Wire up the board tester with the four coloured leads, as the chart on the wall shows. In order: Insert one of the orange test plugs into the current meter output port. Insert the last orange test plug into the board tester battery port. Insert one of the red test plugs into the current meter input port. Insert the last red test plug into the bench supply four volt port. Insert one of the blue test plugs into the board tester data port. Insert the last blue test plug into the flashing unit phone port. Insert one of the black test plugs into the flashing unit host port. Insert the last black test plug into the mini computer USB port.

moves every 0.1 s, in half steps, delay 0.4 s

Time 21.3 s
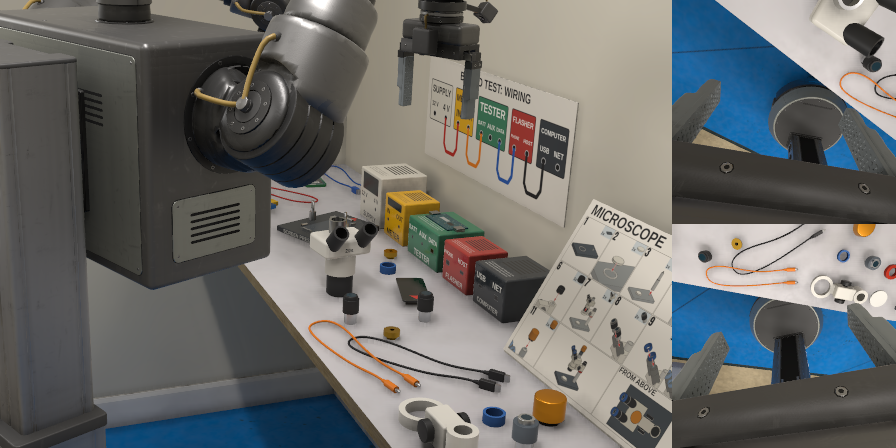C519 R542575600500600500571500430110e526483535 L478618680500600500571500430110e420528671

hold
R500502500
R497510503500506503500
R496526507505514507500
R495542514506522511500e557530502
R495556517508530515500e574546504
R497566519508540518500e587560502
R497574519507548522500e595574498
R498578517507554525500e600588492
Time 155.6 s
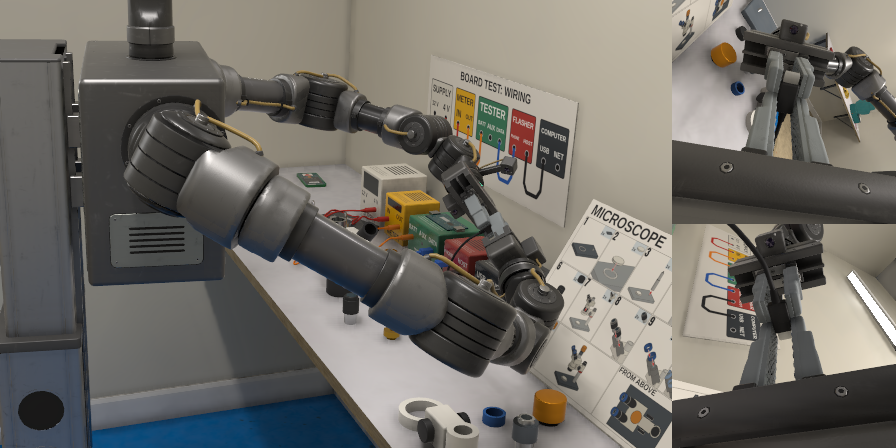C519 R573623619489467594442425467027e544619505 L568627618517528406442425467015e496594710

R506518451 L499500501501500501500
R506518442499500499500 L501512511509496508500
R507516447496498499500 L502526525519492517500
R504510469 L500538540534488528500
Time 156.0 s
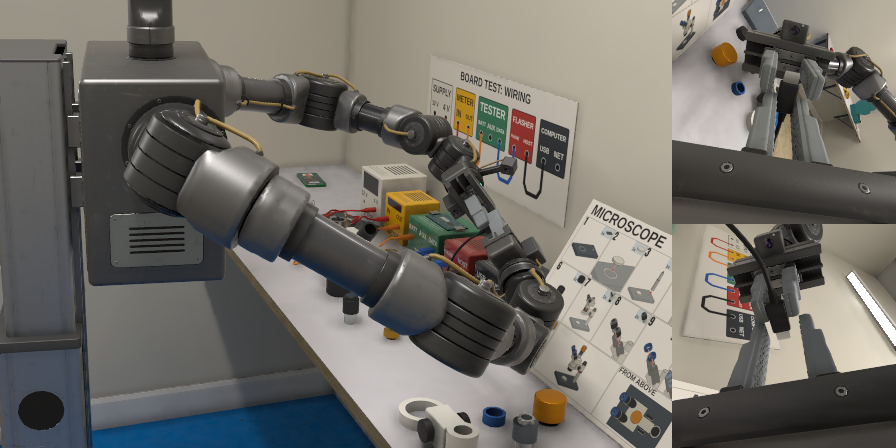C519 R573625615489467594442425467029e544619503 L568627618517528406442425467015e496594710

R502504489497498500500 L500542551546482535500
L500540554551476539500
R500500500499500499500 L499538552552472538500e527428478
R500498500499500499500e506488502 L497536551555470535500
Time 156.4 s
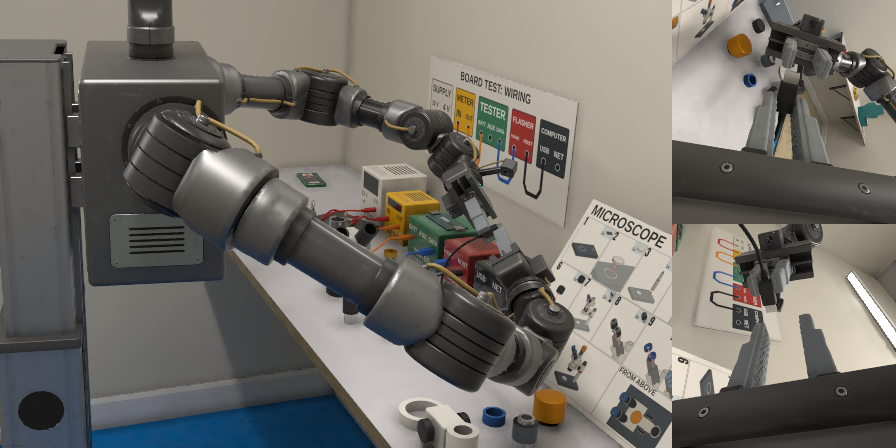C519 R574627606488469594442425468029e542619495 L568634624518548414457425449015e496589710

R500498503497500500500e504488504 L500532551554468532500
R499496504 L500530551553466528500
R499500504 L499534552553462525500
R499498504499498499500 L499538552554460521500
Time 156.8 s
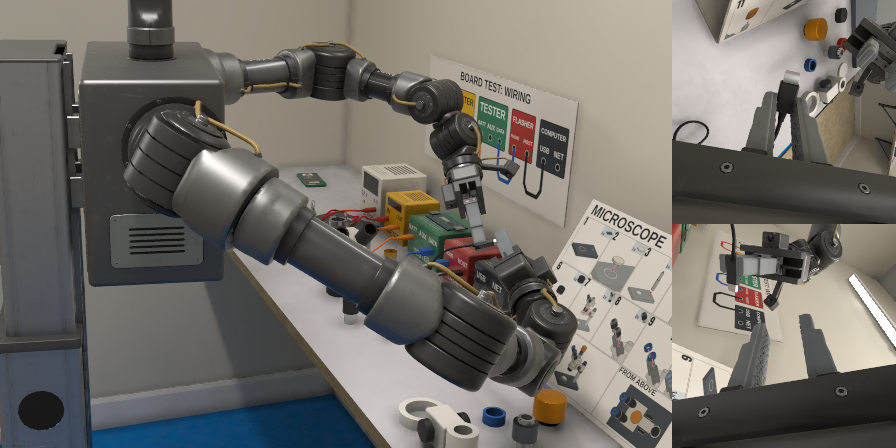C519 R574628606487471595442425469029e543618495 L568641635516577438486440421015e501575706

R500498506 L499540552555462516500
R499496504 L497550548543470512500
R500496503497500500500 L498560541532478507500
L499558528516488503500
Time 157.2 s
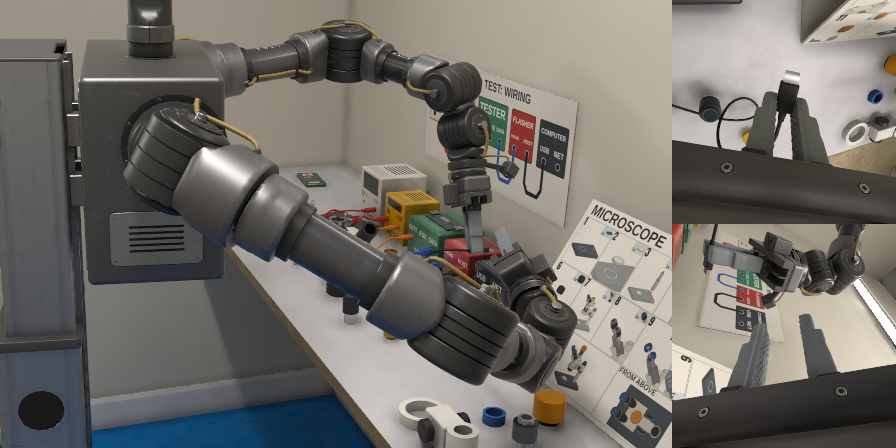C519 R574627607487472595442424469029e543617496 L568648646511597476520475405015e510566694

L499546513506496500500
L499528504
L499514499500500500500
hold
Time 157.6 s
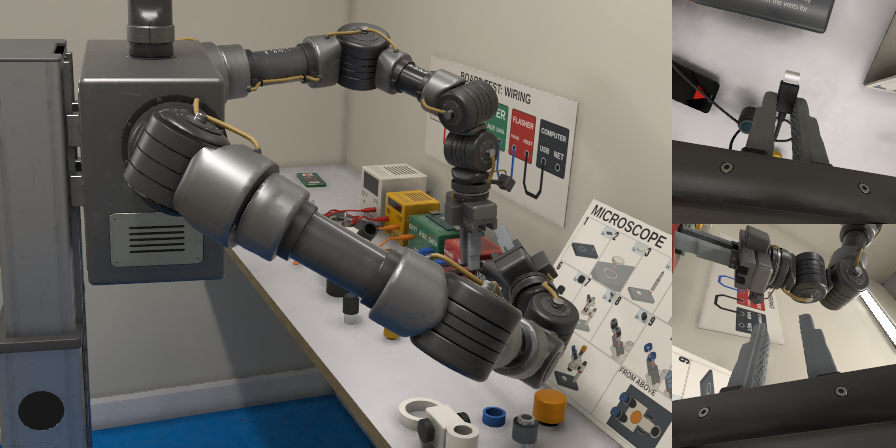C519 R574626608486473595442424470029e544615496 L568661655506600502537499407015e515570685

hold
hold
L496518523
L491534546e487512526
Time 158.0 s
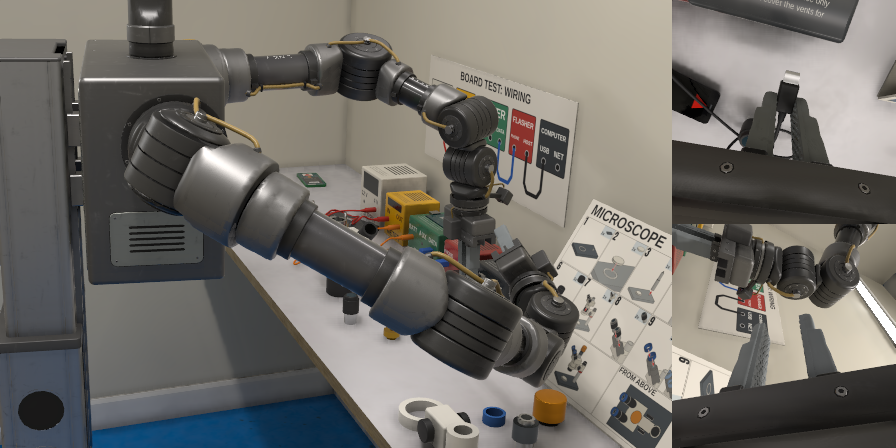C519 R574626608486473595442424470029e544615496 L568664655507600502537500407015e516573684

L491544556
L495538551
L498530541
L502518528
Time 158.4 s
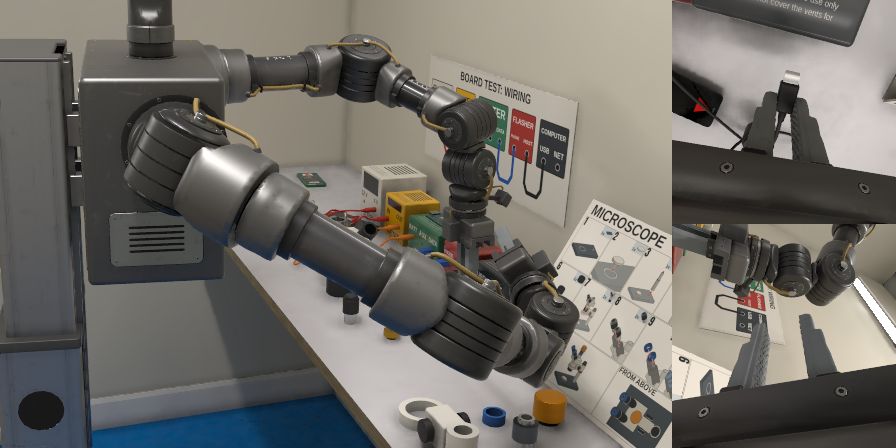C519 R574626608486473595442424470029e544616496 L567669661506600502537500407015e514574687

R500500497 L505510515
L509504508
L512500505
L513498506
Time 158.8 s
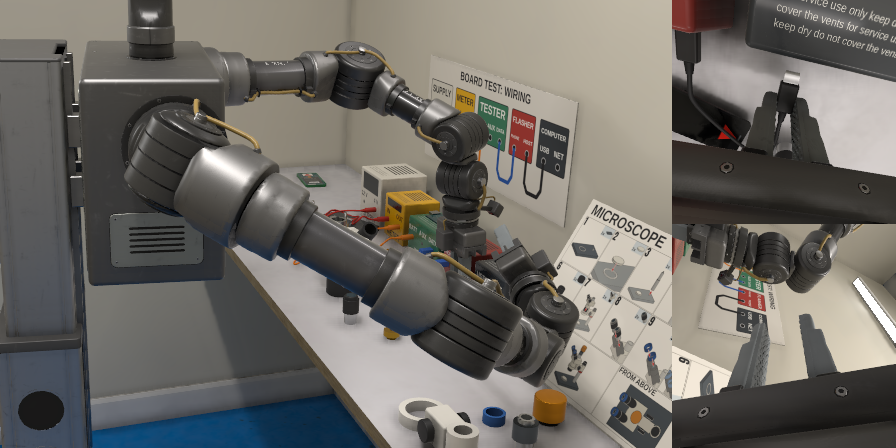C519 R574626608486473595442424470029e544616496 L566674669506600502537500407015e512578691

L517498507
L519500506
L514500505
hold
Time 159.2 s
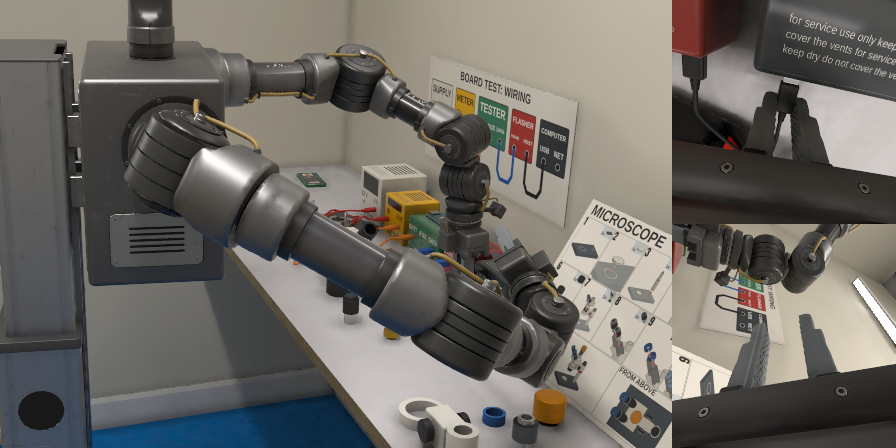C519 R574626608486473595442424470029e544616496 L569675671506600502537500407015e513579690

hold
L517500507
L526500510
hold
